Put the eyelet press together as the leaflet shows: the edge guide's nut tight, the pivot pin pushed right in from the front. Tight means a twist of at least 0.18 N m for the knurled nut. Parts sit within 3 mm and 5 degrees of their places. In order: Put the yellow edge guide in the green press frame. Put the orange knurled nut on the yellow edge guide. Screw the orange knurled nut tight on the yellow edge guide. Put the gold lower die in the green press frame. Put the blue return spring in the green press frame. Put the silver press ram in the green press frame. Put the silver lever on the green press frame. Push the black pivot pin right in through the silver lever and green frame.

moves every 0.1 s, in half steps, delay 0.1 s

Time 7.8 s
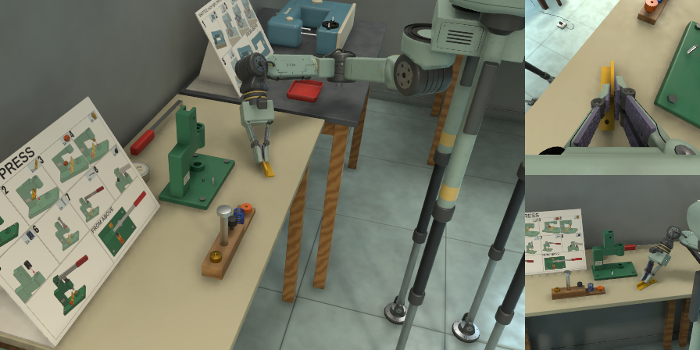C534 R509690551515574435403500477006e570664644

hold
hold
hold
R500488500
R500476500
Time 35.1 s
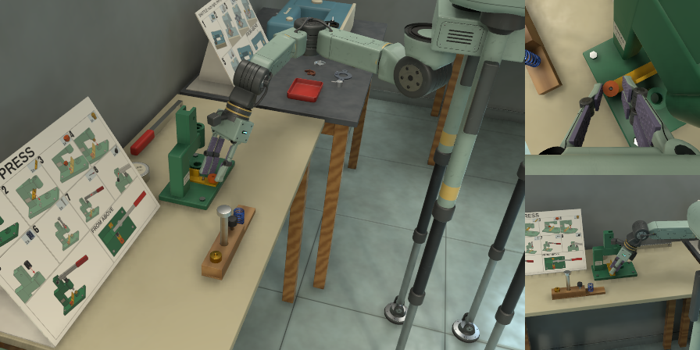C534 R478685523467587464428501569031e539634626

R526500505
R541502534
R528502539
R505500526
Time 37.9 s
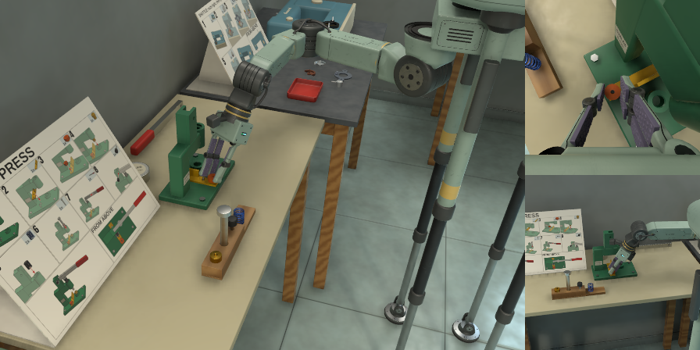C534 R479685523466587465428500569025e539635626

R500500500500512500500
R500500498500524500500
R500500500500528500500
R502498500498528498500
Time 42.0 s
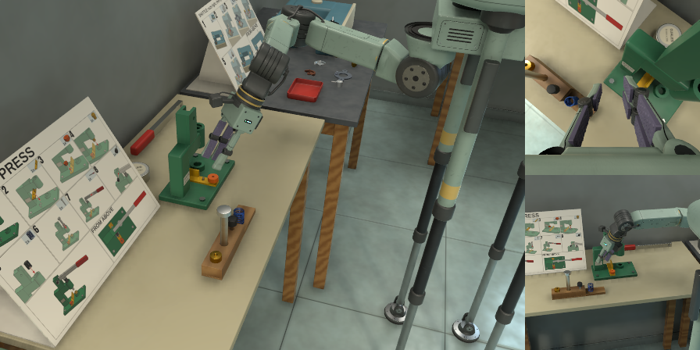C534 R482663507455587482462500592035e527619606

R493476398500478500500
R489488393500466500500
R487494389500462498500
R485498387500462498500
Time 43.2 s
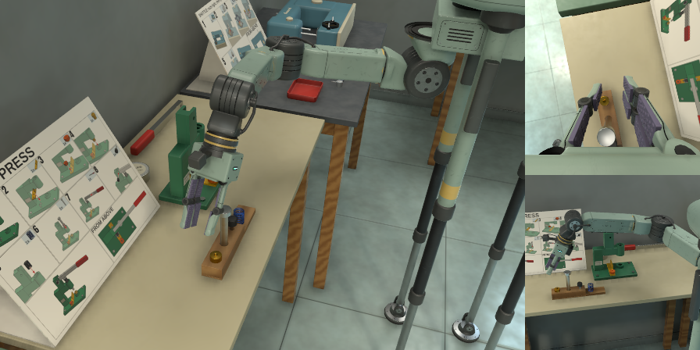C534 R480666449480589459410500544035e519625560

R529556517500478500500
R510520506
R502502502
hold
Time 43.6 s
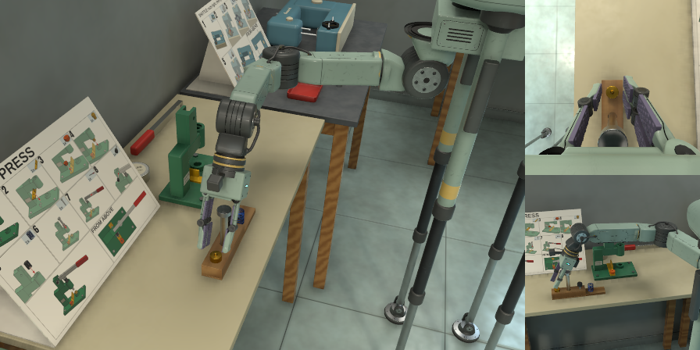C534 R486677452487589456404499528035e518632566

hold
R500504500
R500508498
R500512498500498500500
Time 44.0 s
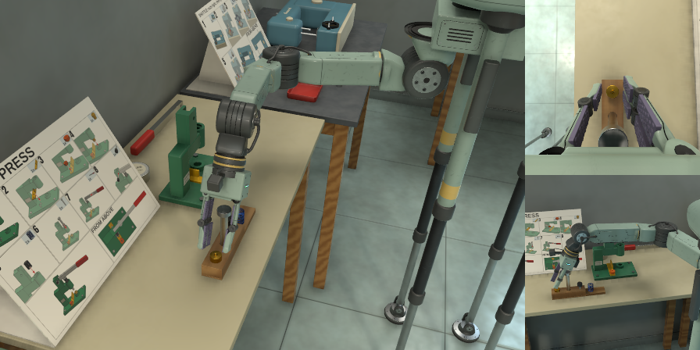C534 R486678452487589456404500528035e518633566

R500512500
R500512500
R500512500
R500512500
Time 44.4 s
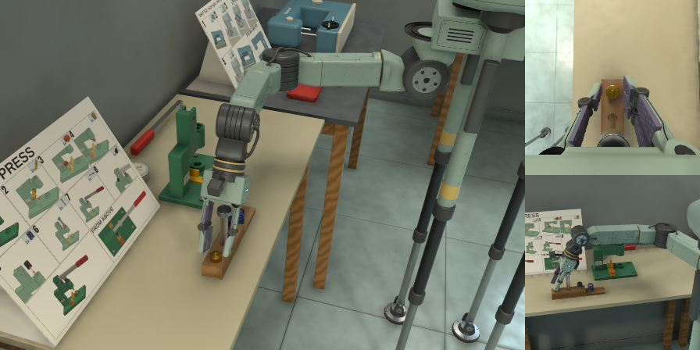C534 R486680452487589456404500528035e518634566

R500512500
R500510500
R500508500
hold
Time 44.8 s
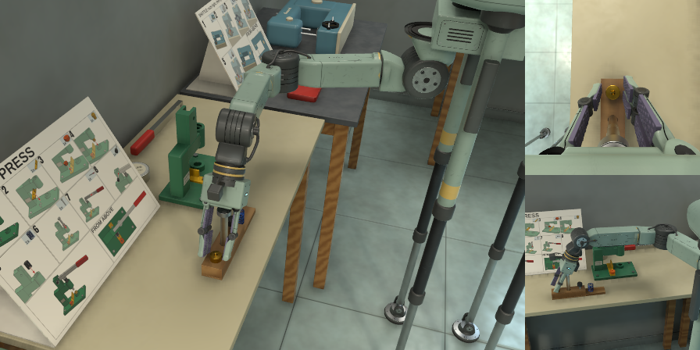C534 R486683452487589456404500528035e518635566

hold
R500500500500500498465
hold
hold
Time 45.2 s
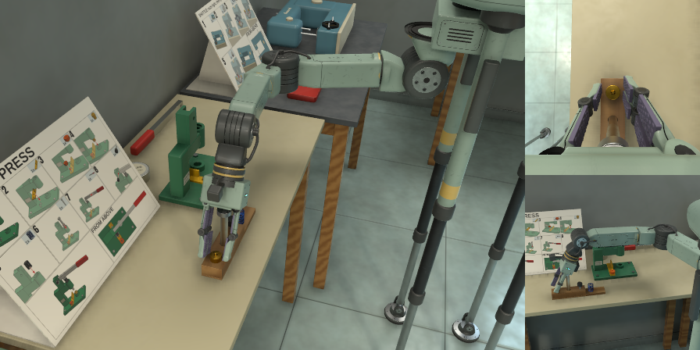C534 R486683452488589456404500528034e518635566

hold
hold
hold
hold
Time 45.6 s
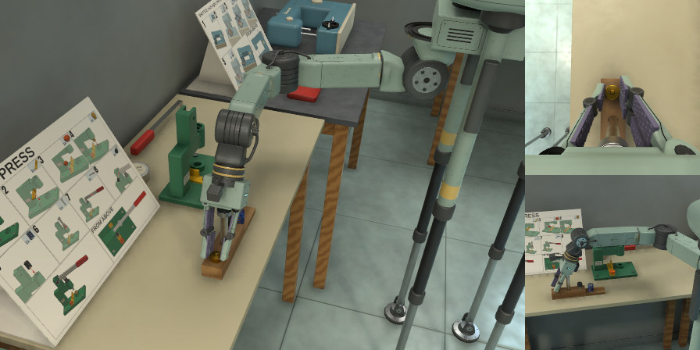C534 R486683452488589456404500528023e518635566

hold
R500486500e500500496
R500472500
R500464498
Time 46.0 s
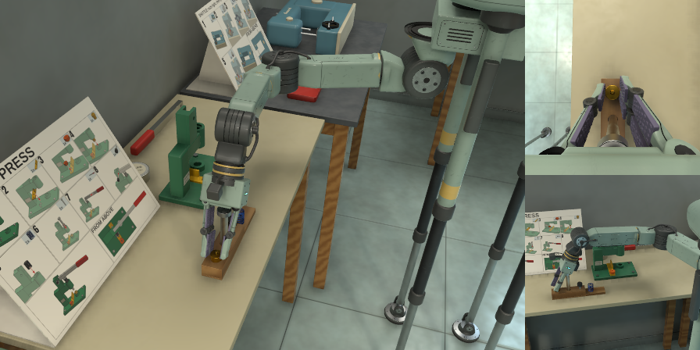C534 R486681452488589456404501528023e518635566

R500466500
R500480500
hold
hold
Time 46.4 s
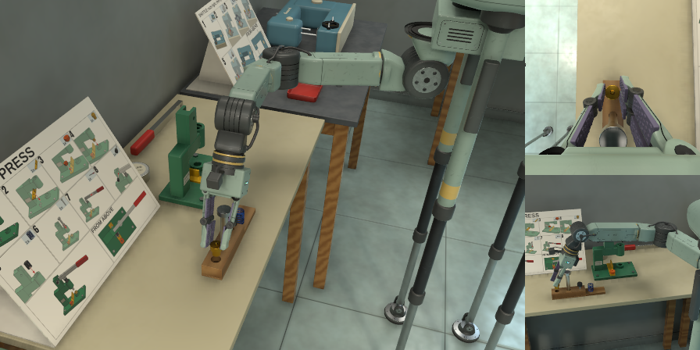C534 R486676452488589456404501528023e518633565

R500498500
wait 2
R482470489500516500500
R465440482500530500500
R463430482502534502500
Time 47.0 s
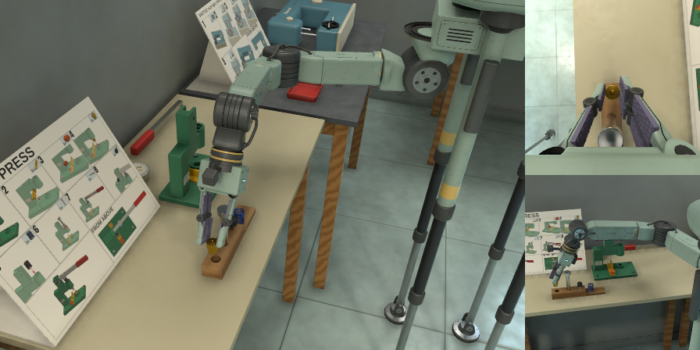C534 R484671451485589457406501535023e518631564

R464436492500536502500
R473452511500536500500
R483464531500536500500
R494476554500536500500
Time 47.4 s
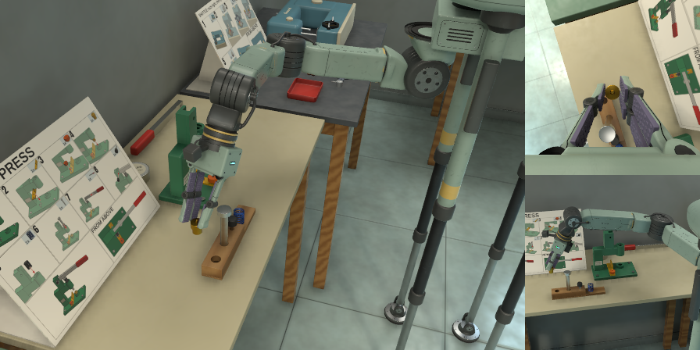C534 R477659451474589463419501559023e519621558

R503488570500536500500
R506496580500536500500
R508500582502534500500
R510500587502536498500
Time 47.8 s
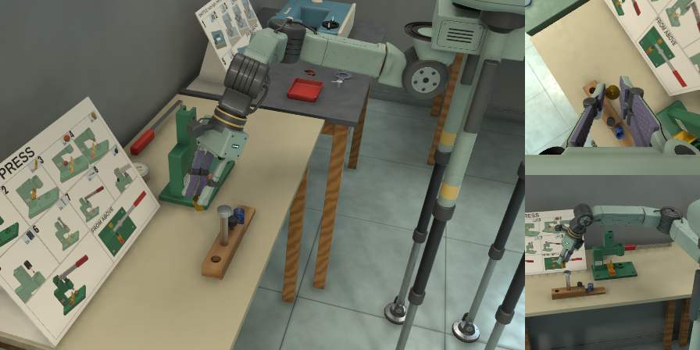C534 R478657466464589471438500578023e519617569

R510500587500536498500e507492562
R512500587500536498500e507494560
R512502589502536498500e511492559
R510500587502536500500
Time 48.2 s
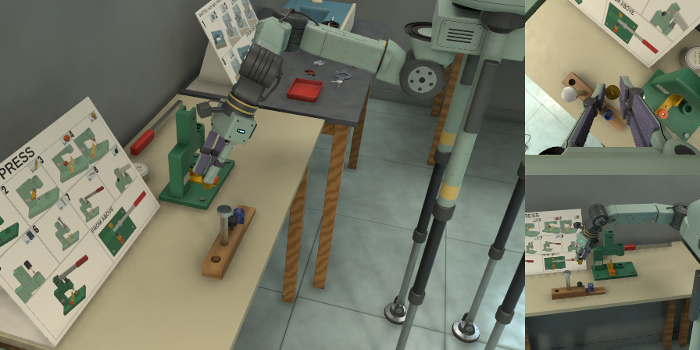C534 R480657485458589482461501592023e521614583

R510500589502536500500
R510502587500536498500
R510508585500536498500
R506516580502534498500
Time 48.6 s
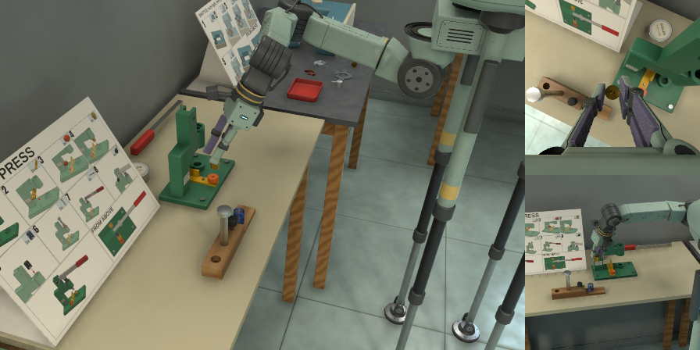C534 R482657504455589493487501599023e524612595

R504524580502536498500
R503536576500538500500
R501546570500536500500
R499552570500536500500
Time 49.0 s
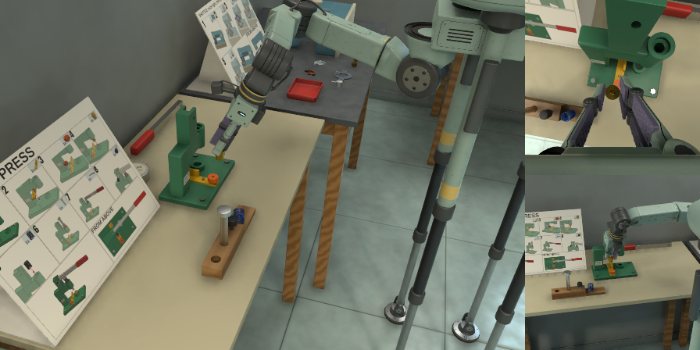C534 R483663521455589506514501599023e528612605

R497552568500536498500
R499552568500536498500
R499554564502534500500
R500552540502522500500
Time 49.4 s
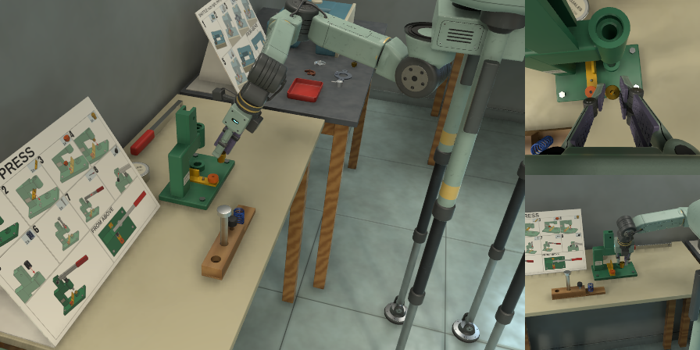C534 R483675535459589517540501592023e530617612

R499544512
R500524500
hold
R502500500
